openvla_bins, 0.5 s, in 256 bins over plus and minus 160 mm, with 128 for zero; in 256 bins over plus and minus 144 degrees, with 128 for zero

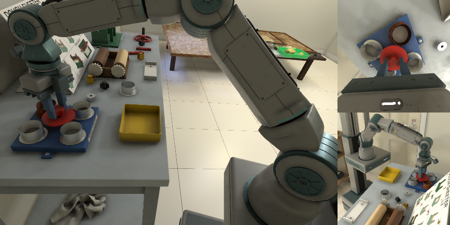R -306 -6 556, -12 79 60, 33 -54 77, 30. Base. Camera 438, 11 -78 -61

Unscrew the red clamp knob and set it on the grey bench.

162 115 95 125 151 146 1 128 128 128
